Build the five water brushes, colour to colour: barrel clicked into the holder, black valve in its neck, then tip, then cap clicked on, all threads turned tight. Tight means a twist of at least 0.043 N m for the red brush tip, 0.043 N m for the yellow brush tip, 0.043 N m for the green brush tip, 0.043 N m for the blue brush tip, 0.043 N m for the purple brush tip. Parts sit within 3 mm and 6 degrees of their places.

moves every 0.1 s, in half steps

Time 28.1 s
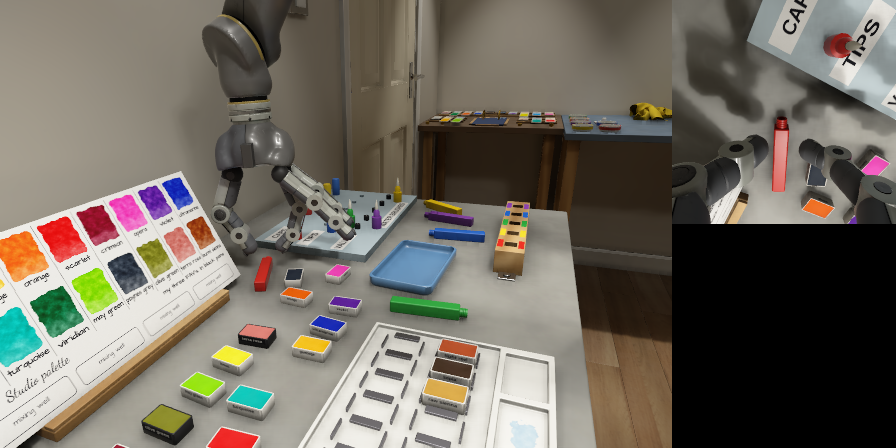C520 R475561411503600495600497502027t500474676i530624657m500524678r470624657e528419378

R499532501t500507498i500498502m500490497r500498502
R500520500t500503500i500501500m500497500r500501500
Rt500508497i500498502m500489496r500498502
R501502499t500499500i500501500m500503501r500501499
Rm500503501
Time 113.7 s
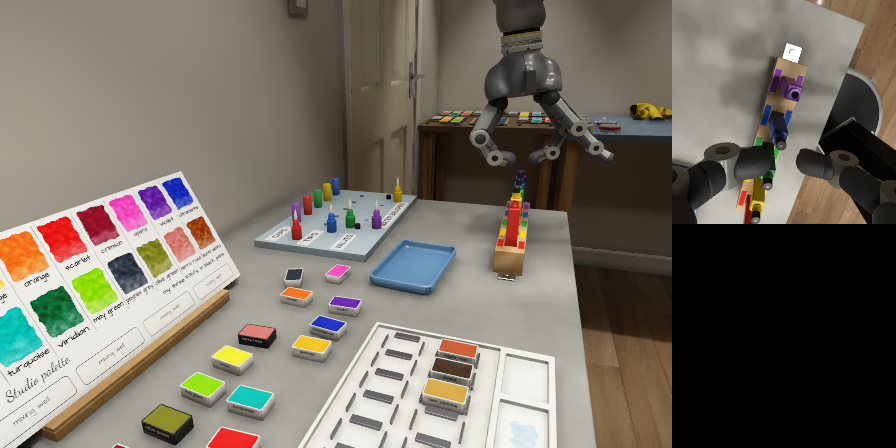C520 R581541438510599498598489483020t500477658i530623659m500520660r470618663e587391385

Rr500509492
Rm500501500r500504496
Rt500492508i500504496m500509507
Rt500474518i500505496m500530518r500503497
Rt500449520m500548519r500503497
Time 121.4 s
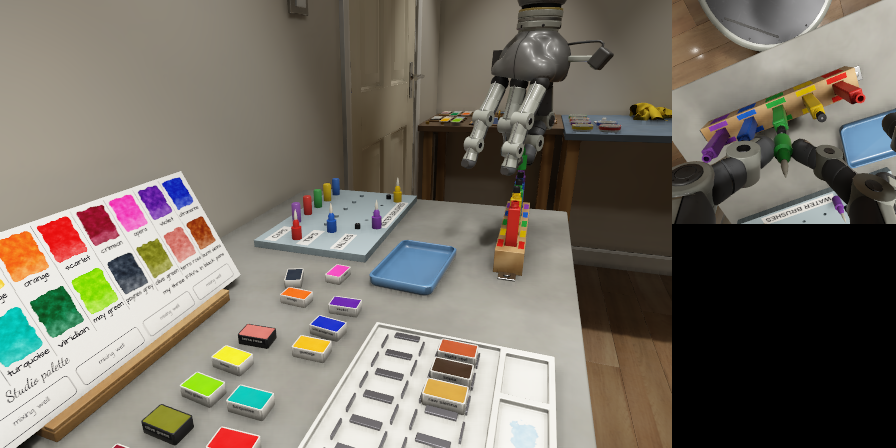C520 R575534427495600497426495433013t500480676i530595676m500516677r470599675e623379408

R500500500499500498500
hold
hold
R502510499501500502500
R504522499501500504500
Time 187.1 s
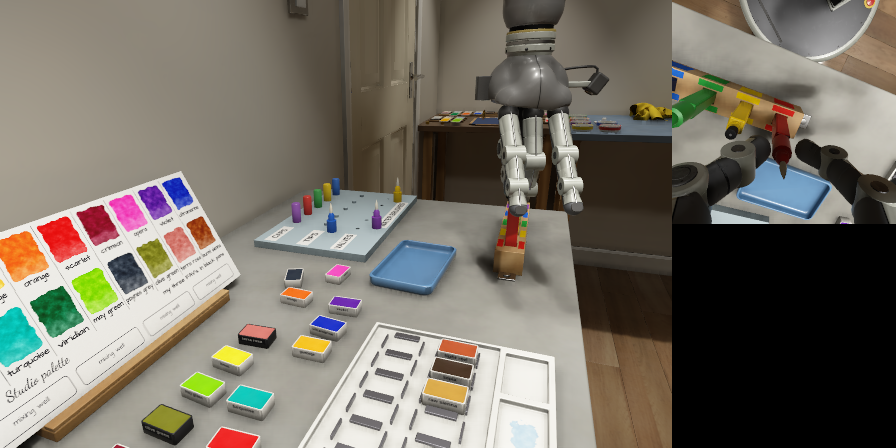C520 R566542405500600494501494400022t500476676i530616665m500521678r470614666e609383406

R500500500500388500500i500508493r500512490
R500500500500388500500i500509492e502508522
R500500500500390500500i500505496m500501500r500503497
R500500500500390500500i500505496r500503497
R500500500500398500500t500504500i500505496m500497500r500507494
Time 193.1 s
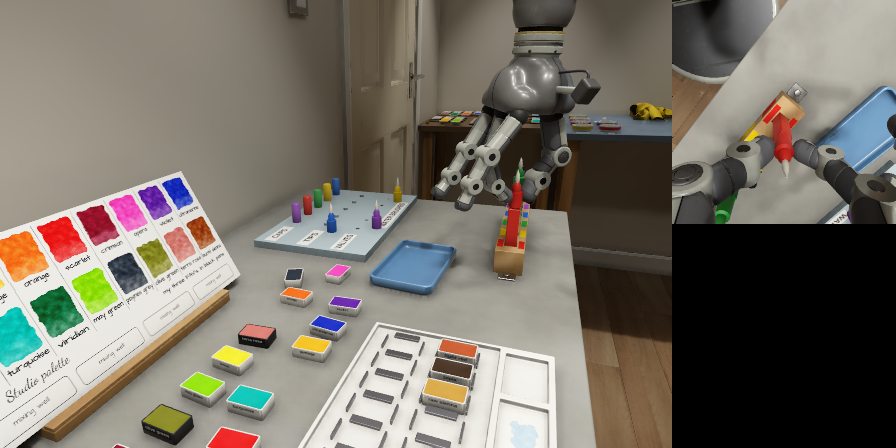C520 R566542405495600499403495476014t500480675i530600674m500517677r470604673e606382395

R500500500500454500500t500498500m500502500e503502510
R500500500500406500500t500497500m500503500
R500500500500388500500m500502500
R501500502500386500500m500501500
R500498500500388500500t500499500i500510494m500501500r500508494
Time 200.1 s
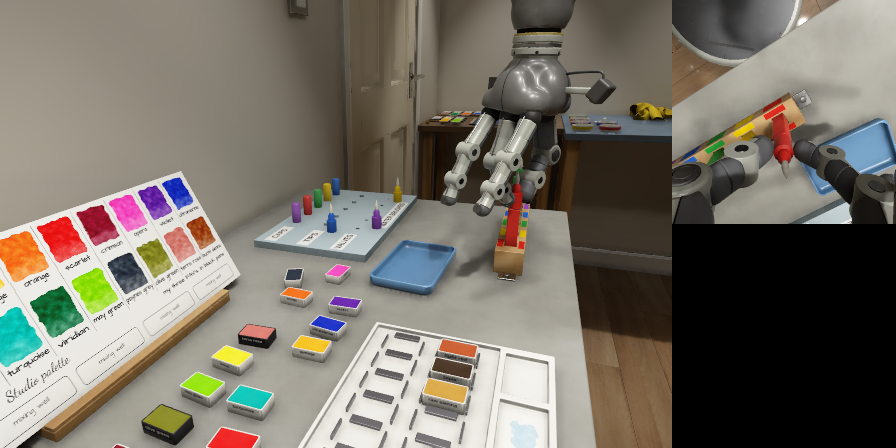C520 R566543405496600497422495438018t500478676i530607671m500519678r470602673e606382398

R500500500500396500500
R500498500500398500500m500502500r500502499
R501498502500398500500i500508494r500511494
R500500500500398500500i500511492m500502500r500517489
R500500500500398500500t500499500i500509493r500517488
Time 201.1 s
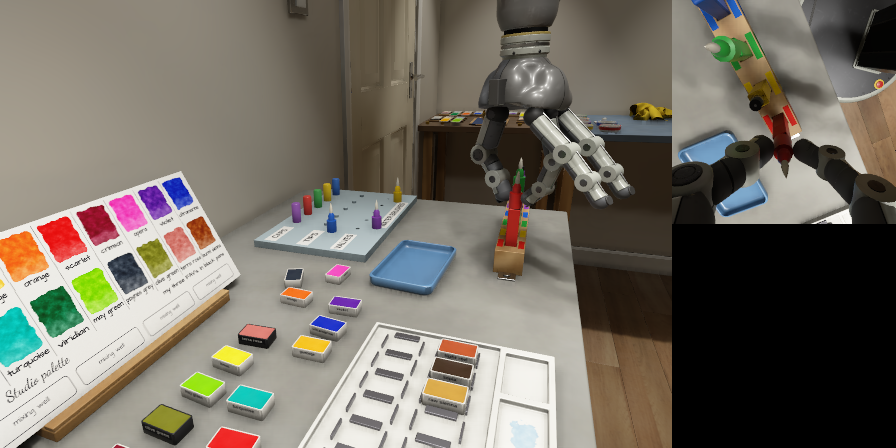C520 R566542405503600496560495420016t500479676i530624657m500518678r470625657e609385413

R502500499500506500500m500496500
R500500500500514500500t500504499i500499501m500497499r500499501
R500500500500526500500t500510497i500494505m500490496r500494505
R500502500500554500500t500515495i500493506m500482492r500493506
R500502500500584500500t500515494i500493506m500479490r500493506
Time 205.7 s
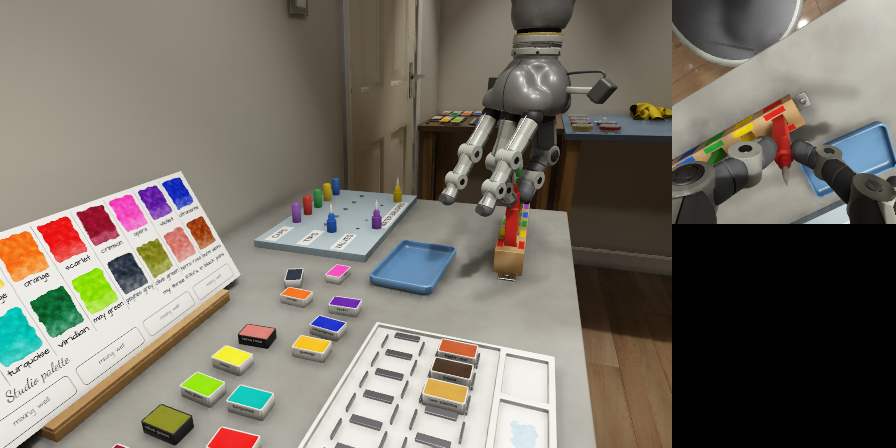C520 R566543405495600497417494445010t500482675i530608670m500516677r470608670e607382400

Ri500494503r500496502
R499500502500502500500i500495503r500495503
R499500502500522500500
R499500502502542499500i500496502r500495503
R499500502502544499500
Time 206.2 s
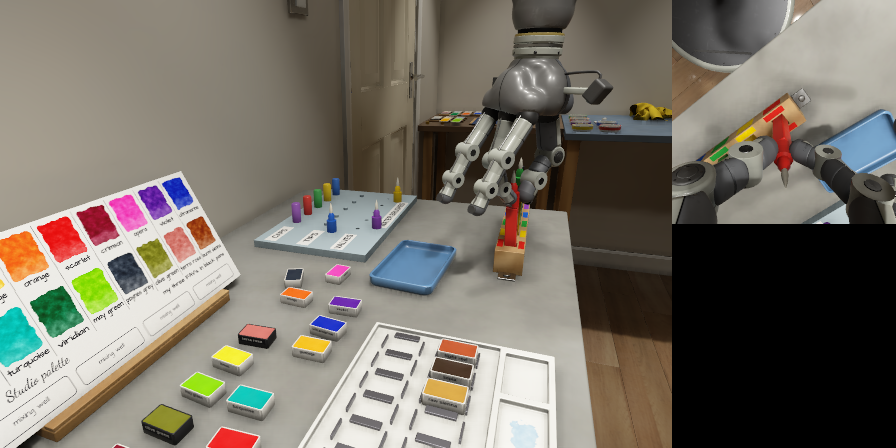C520 R566543405495600498409495459009t500483675i530602673m500515677r470603673e606382397

R499500502500536500500
R499500502500522500500
Ri500497501
hold
hold
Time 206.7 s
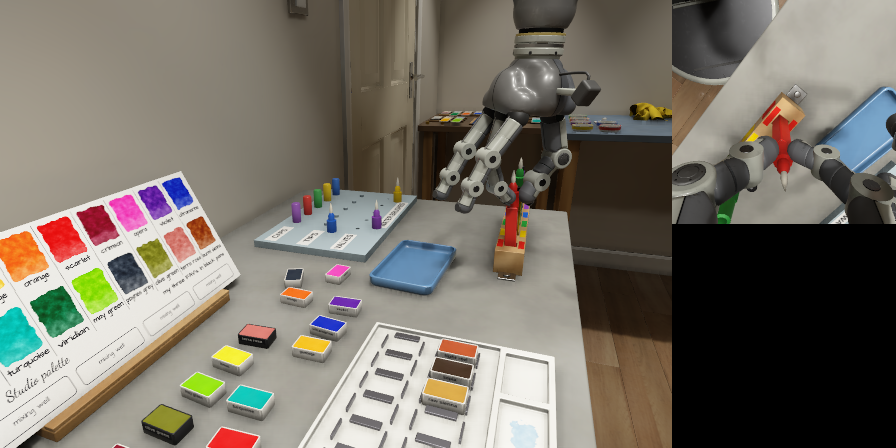C520 R566543405495600499403495477007t500483675i530597675m500513677r470601674e605382395

R499502504500496500500t500509497i500499500m500487495
Rt500503499i500501500m500496498
R499500504t500499500m500501500
R499498504501500502500t500498500m500502500
R501482502t500497500m500503500e516490485
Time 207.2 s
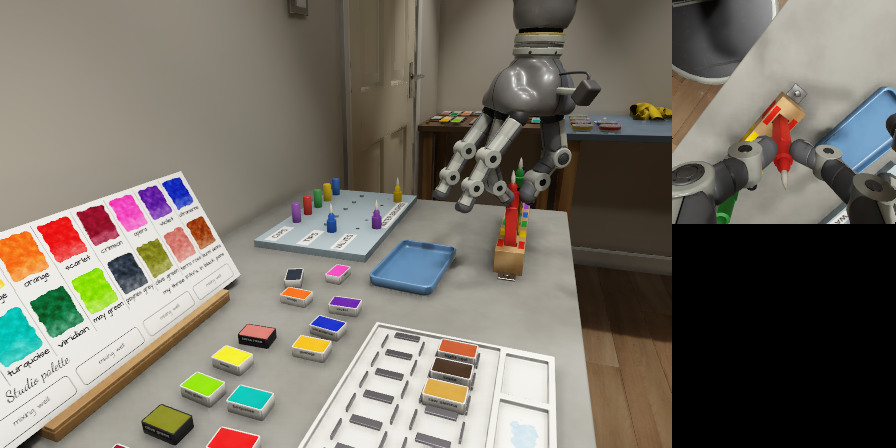C520 R566542405495600499403494476011t500481675i530598675m500516677r470601674e606382395

R499462502t500496500m500503500
R493442506500496500500t500495500i500513492m500505500r500512493
R484436515499492498500t500495500i500516490m500506500r500514491
R458462535499484498500t500495501i500516490m500506501r500512492
R433496554499478498500i500515489r500513490
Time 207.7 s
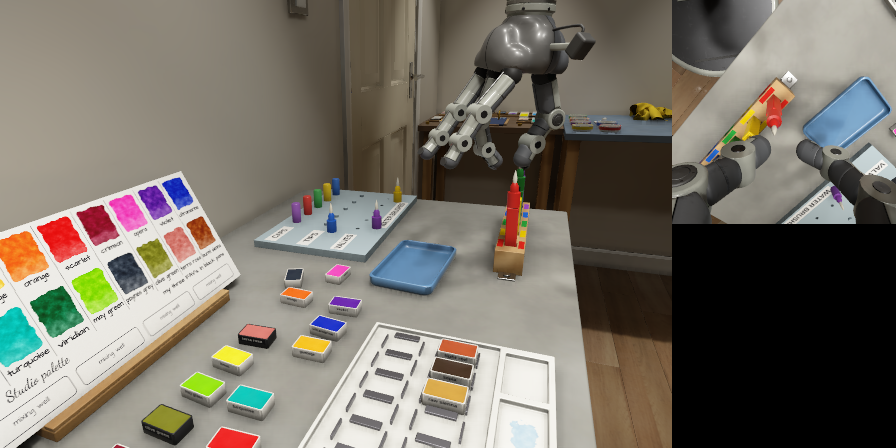C520 R561529409494600498405494470024t500475676i530612667m500522677r470611668e615377392

R421520563499474498500i500512491r500513490
R423528563500474500500i500509493
R428530559501474502500t500499500i500505496m500501500r500505495
R428532559501474502500r500503497
R427536562501474502500
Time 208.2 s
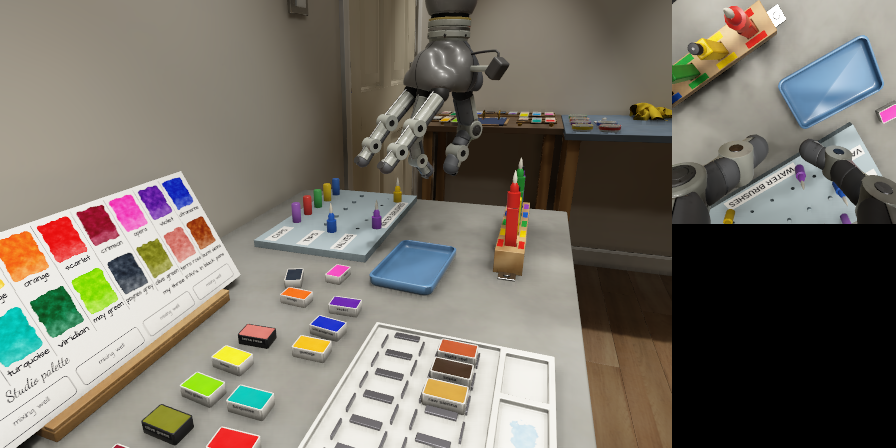C520 R540537426496600497415495448028t500473676i530625657m500525678r470623658e598389406

R429538561501476502500
R430536559501476502500
R433536554501476502500
R446530543501482502500
R463520530502488501500
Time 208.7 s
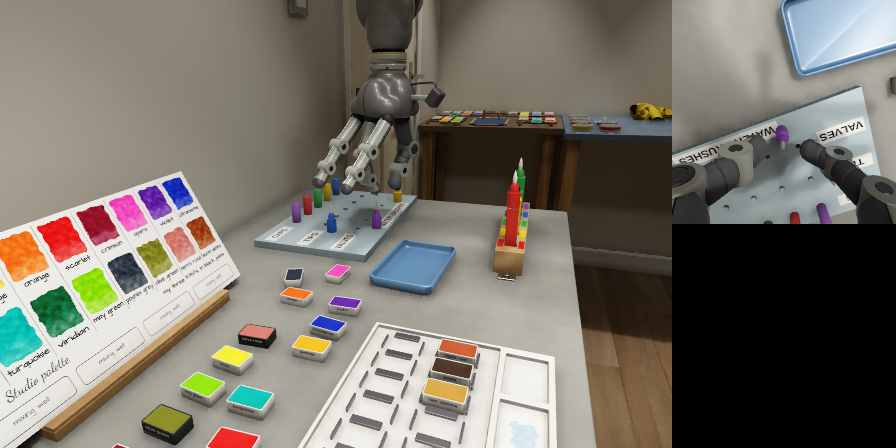C520 R522547441497600495429495430028t500473676i530625657m500525678r470624657e586405419

R483508513502494501500
R495502504
R500500500501500502500
hold
R502502499
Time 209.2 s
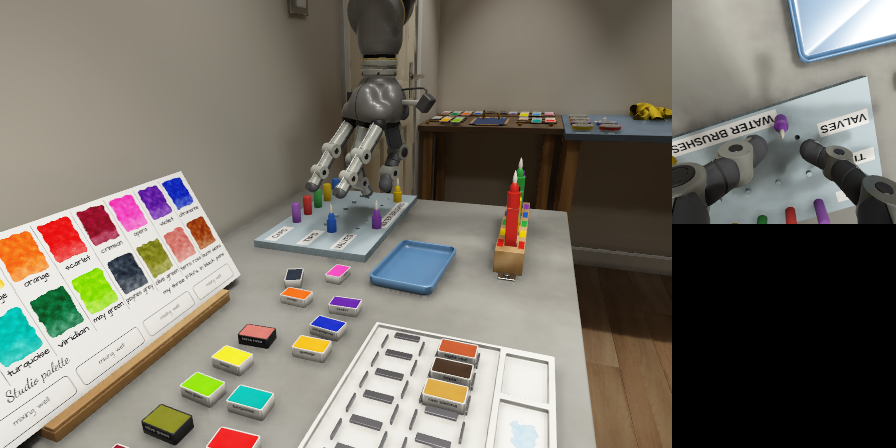C520 R520548443497600496431495428028t500473676i530625657m500525678r470624657e584407420

R500518500
R500538500
R499552498501500502500
R499556498t500503500m500497500e475532506
R500544500t500504499i500499500m500496499r500499501
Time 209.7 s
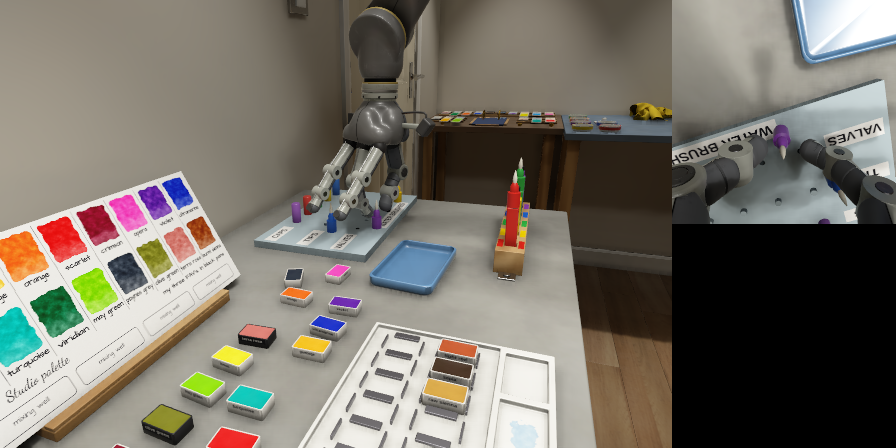C520 R520559443496600496431494428028t500473676i530625657m500524678r470624657e580413422

R500528500t500503500i500500499m500497500r500501500
R500512500t500503499i500500499m500496499r500499501
R502502499t500501500i500502499m500501500r500500499
Rm500500501
Rm500501501r500504496
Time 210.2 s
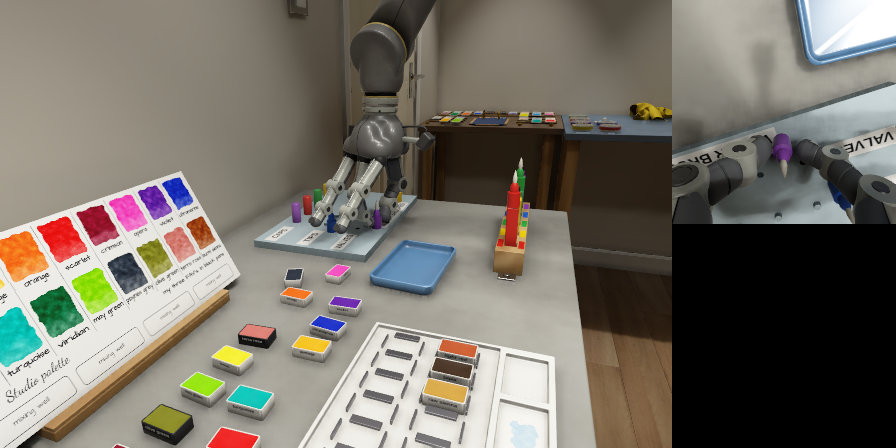C520 R520562443496600496431494428021t500477676i530625656m500521678r470620661e578415423

Rt500504500m500497500r500504496
R500500500500498500500m500495500
Rt500505500m500495500
Rt500505500m500495500
R502498501500502500500t500501500m500497499
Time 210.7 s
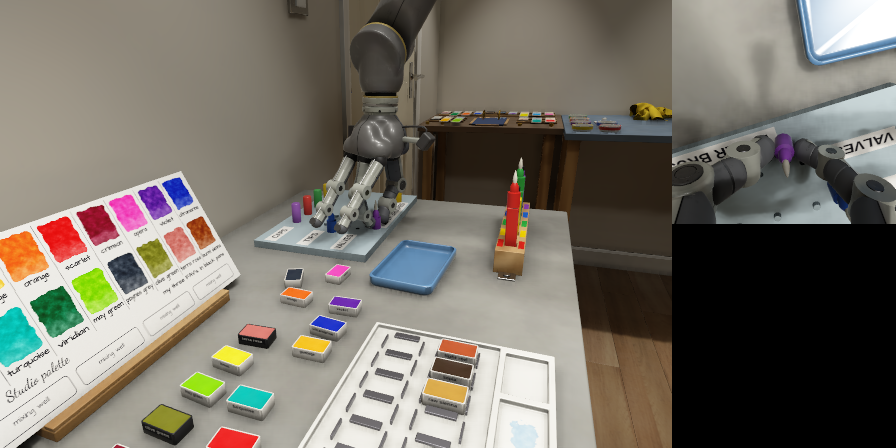C520 R519562443496600496431494428015t500480676i530625657m500518679r470620661e578415423

R510488505t500503498i500497502m500493497r500503497
R524476512500502500500t500506497i500493506m500489495r500499501
R551462522500504500500t500507497i500493506m500489495r500495504
R573456528499504498500t500508497i500492506m500489496r500493505
R582456530501506498500i500492506r500493505
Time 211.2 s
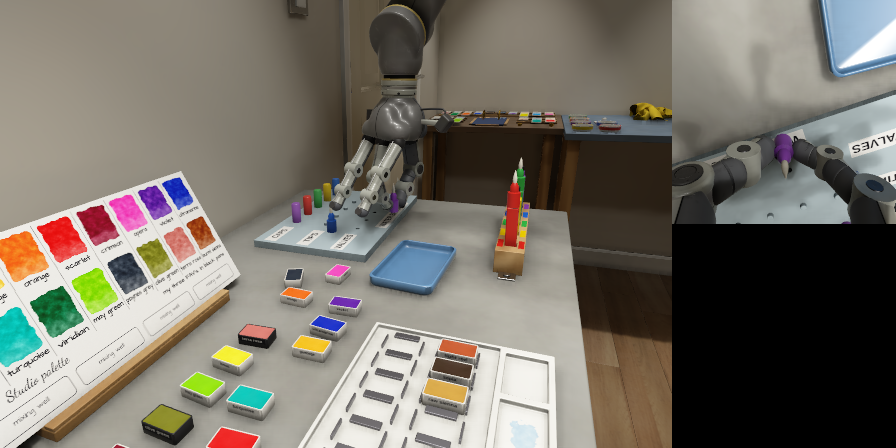C520 R530555447496600497429495430013t500481675i530618663m500517677r470614666e587407424

R585458527501508498500i500492506r500493505
R588458522499506498500i500492505r500492505
R591458517499506498500i500492505r500494504
R593460510499508498500i500492505
R592462506499510498500i500492505r500497502
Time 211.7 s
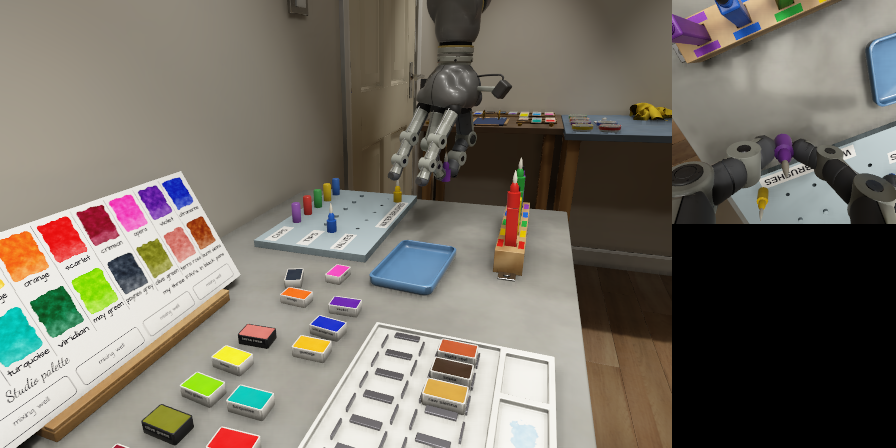C520 R555543453496600498425496435013t500481675i530606671m500517678r470605672e604393423

R592464500499510498500i500492504r500498501
R594466495498508499500
R593468489498510501500
R588472486500510500500i500496501r500499500
R565486487499506498500
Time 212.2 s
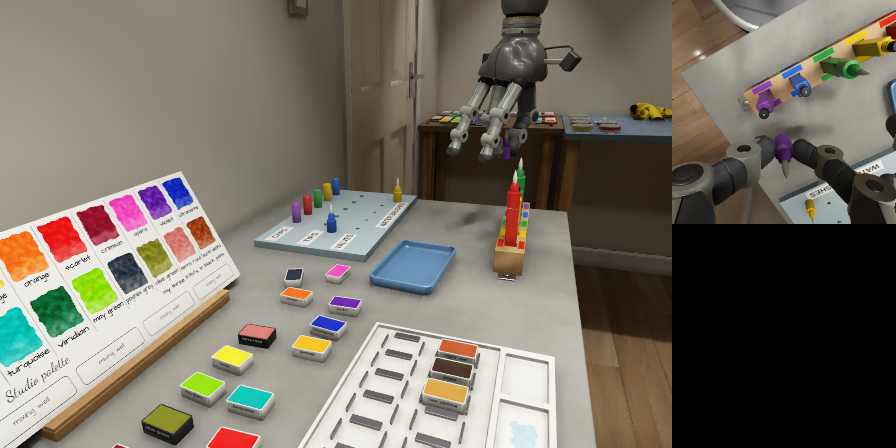C520 R580534451495600498419495442013t500481675i530597675m500517678r470603673e622382415

R538498489498504499500r500498501
R515504495r500496502
hold
hold
hold
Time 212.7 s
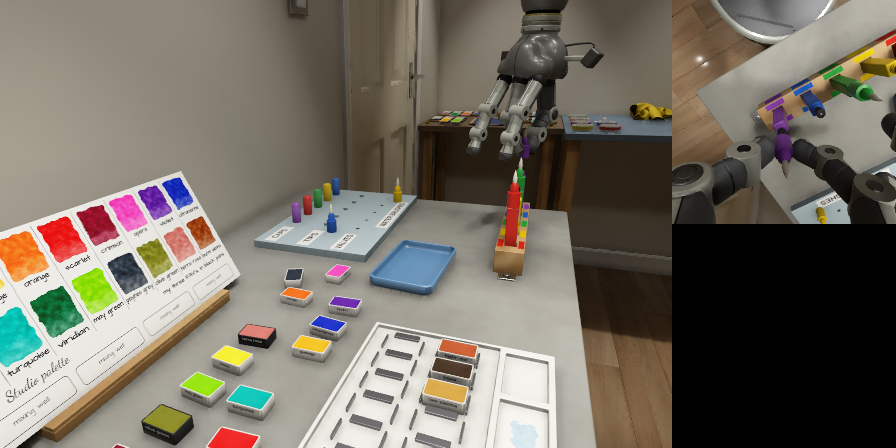C520 R585534449495600497418494443013t500481675i530594676m500517678r470598675e625381414

R500510500r500498501
R501522502
R501524502
R500520500
R500518500
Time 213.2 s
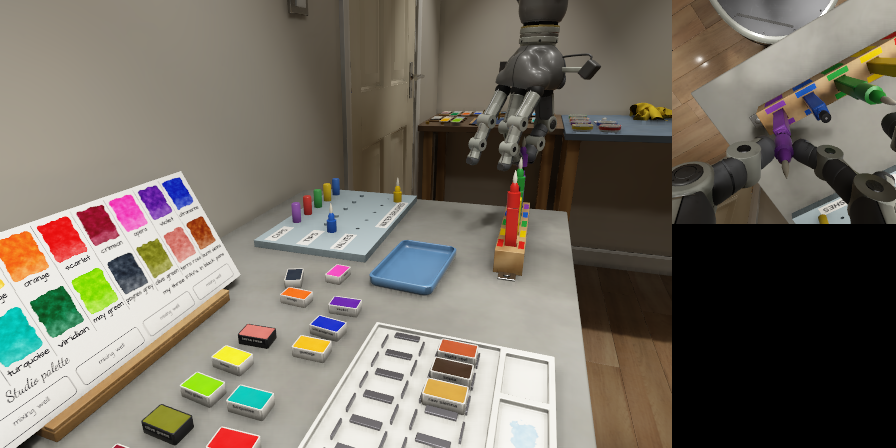C520 R585539449496600497418495443013t500481675i530594676m500517678r470597676e622383418

R500516500
R501510502
hold
hold
R500500500500510500500
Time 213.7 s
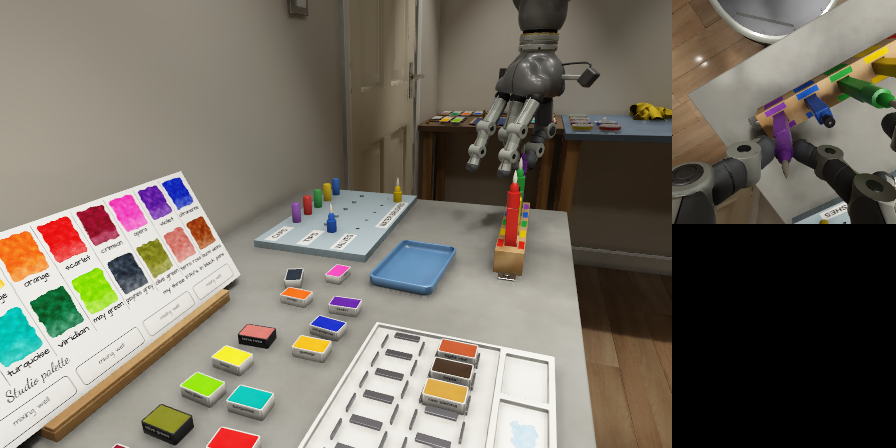C520 R585541450496600497418495443013t500481675i530594676m500517678r470597676e621384420

R500500500500526500500e490498488
R499500498501556502500
R499502496500586500500
R499502498500600500500
R499502498502602499500
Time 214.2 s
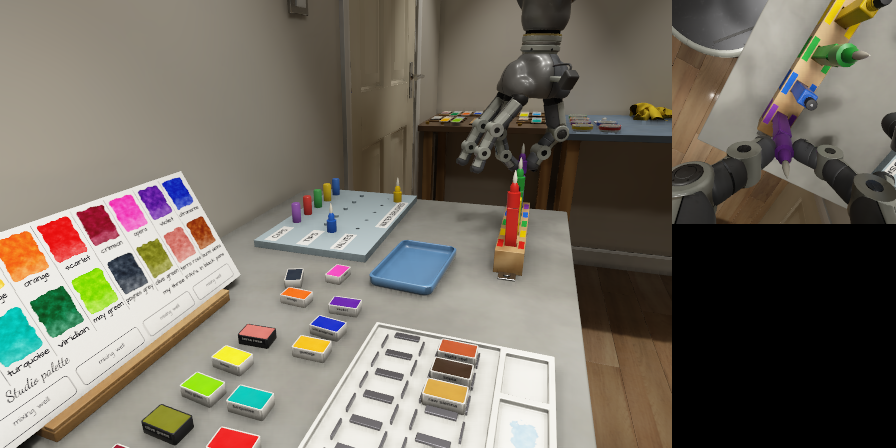C520 R585541449494600500400494501012t500481675i530594676m500517678r470597676e616384415

R499502498502600499500
R499502498500600500500
R499502498500600500500
R499502498499600498500
R498502499499600498500e451510461
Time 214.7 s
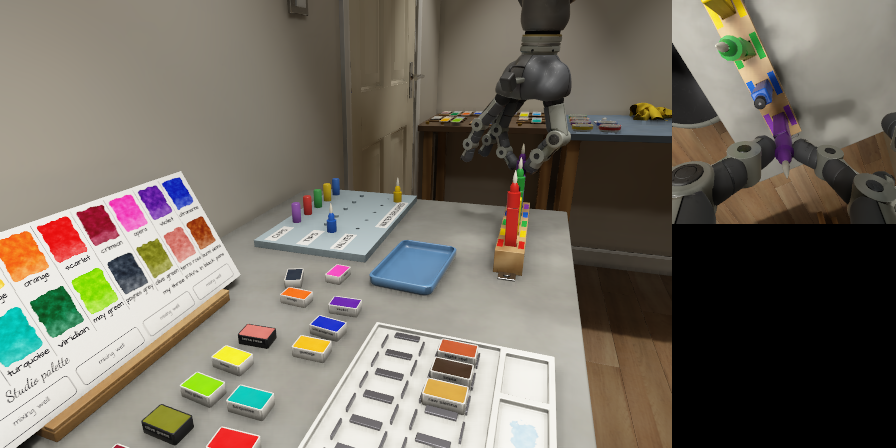C520 R585541449497600505445495583012t500481675i530594676m500517678r470597676e607384406

R498502501500602500500
R498502501502602499500
R498502501500600500500
R498502501500600500500
R498502501499600498500
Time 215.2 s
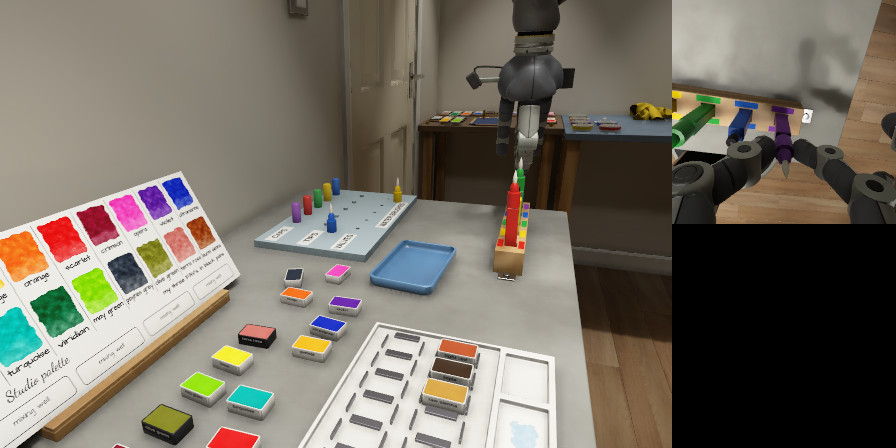C520 R585541449503600505539495592012t500481675i530594676m500517678r470597676e595388396

R500502500499600498500
R501502502500600500500e450528467
R501502502500600500500
R500502500500600500500
R500502500500600500500
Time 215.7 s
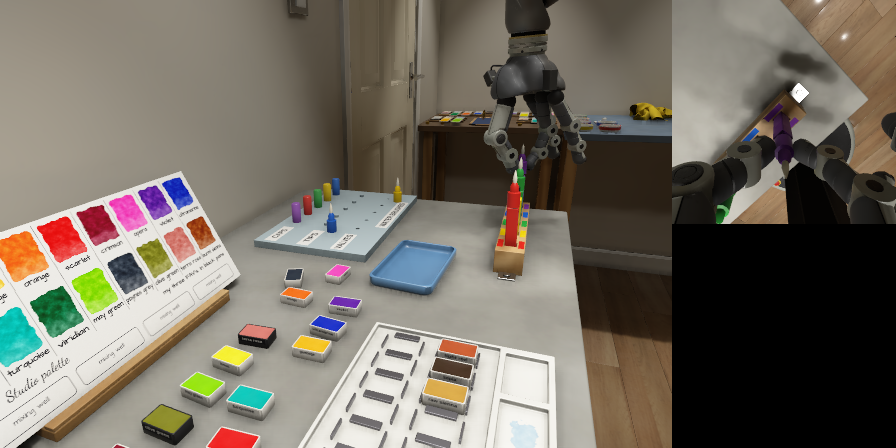C520 R585541449505600500598495520012t500481675i530594676m500517678r470597676e582396387

R501502502500600500500
R502502501500602500500
R502502501500600500500
R502502499500600500500
R502502499500600500500
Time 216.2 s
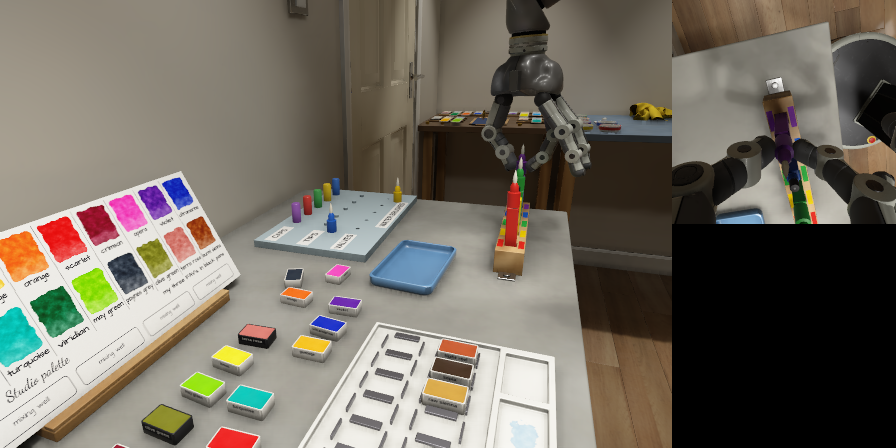C520 R585542450503600496571495430012t500481675i530594676m500517678r470597676e571406380

R502502499500600500500
R502502499498594501500
R502502499498558501500
hold
hold
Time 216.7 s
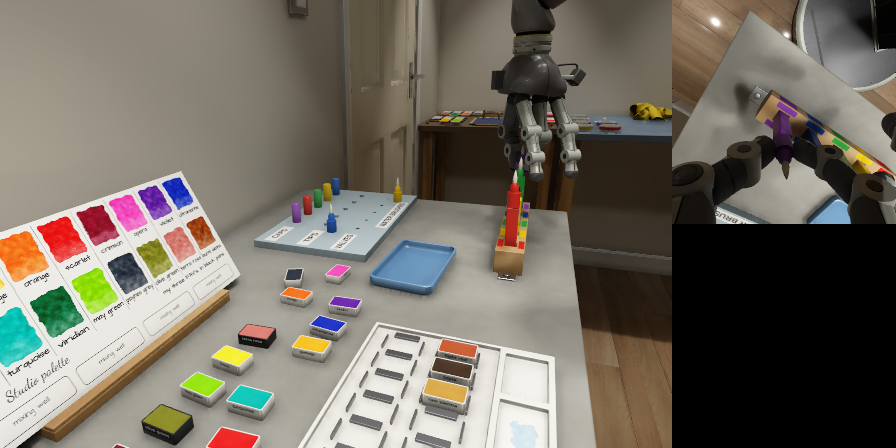C520 R585542449499600494514494401012t500481675i530594676m500517678r470597676e565413377

hold
R500500500500502500500t500503499m500494498
R500500500500496500500t500499500m500499500
R502502499500456500500t500498500m500501500
R500500500502414499500t500497500m500503500
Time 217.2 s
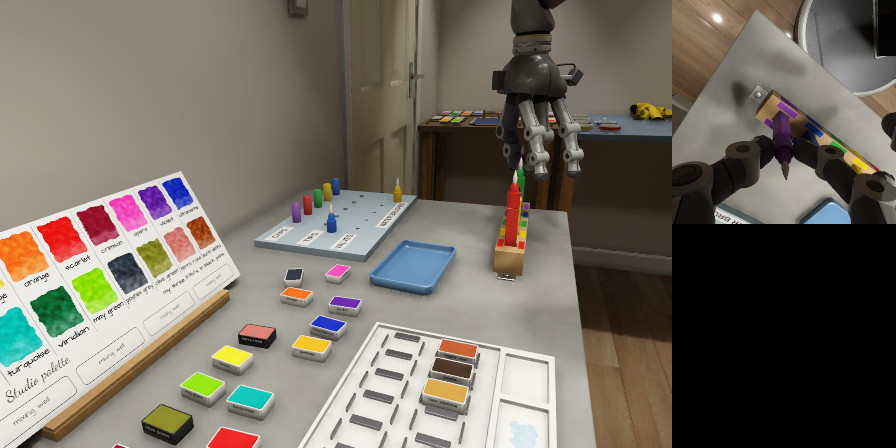C520 R585542449500600494528494404015t500479675i530594676m500518678r470597676e567412378

R500500500502398499500m500503500
R500498500500396500500t500498500i500502499m500503500r500502499
R500498500500396500500m500502500
R500498500502398499500i500507497r500506497
R502500499502398499500t500499500i500514492m500501500r500515491
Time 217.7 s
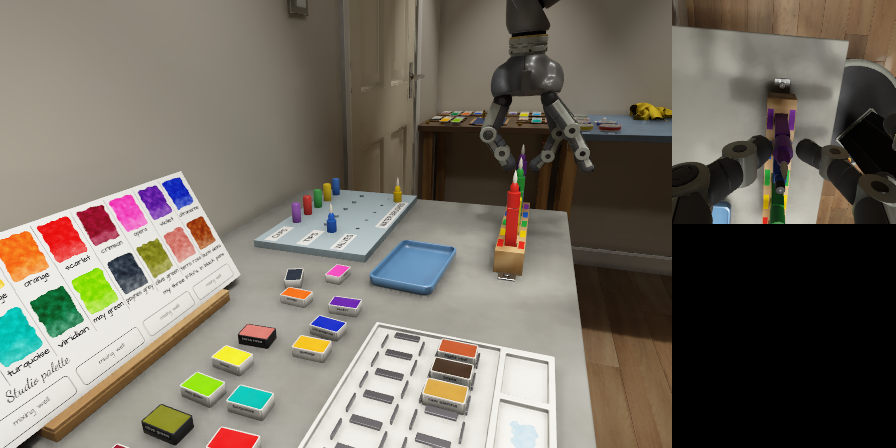C520 R585542450505600498596495471021t500477675i530597675m500521678r470599675e577400383

R499500498500398500500i500522487r500520487
R500498500500398500500i500519488r500518487
R500498500500398500500t500499500i500514491r500512491
R500500500500398500500i500508494r500507494
R500500500500398500500i500505496r500504496
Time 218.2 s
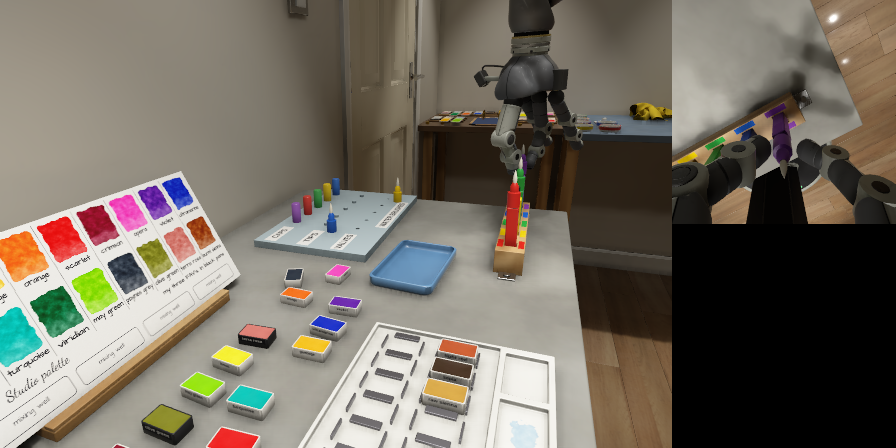C520 R585541450504600503576495564022t500476676i530622659m500522678r470622660e589391392

R500498500500398500500r500503498
R500498500498398501500i500503497
R502500499498398501500i500502498
R502500499500398500500i500502498
R500500500500400500500i500503497
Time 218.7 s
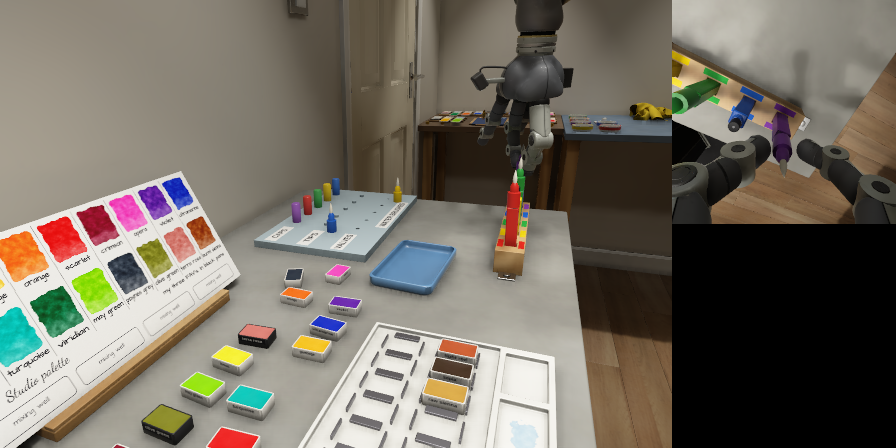C520 R585541450500600505487495599023t500476676i530622659m500522678r470625657e601386401

R500498500500400500500e534492530
R500498500498398501500
R500500500498398501500
R501500502500398500500
R500500500500398500500
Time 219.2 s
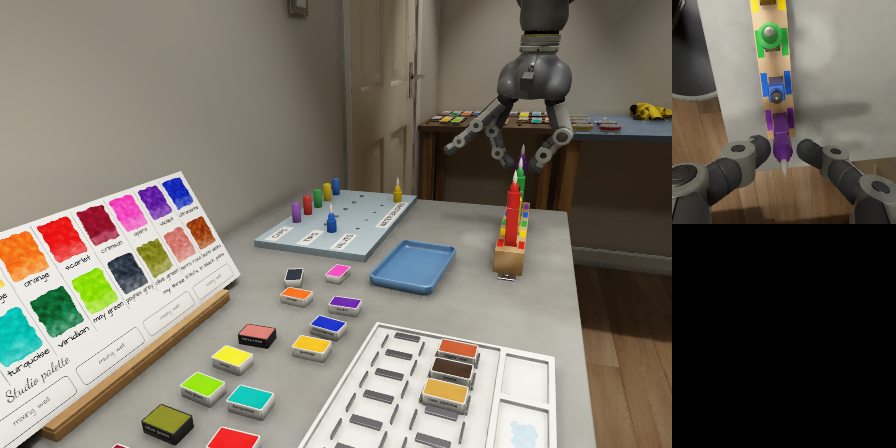C520 R585541450496600503410495544023t500476676i530623659m500522678r470624657e611384410

R500500500498398501500
R500500500498398501500
R500500500500398500500
R502500499500406500500t500503500i500502498m500496500
R502500499500444500500t500504500m500495500e510502512
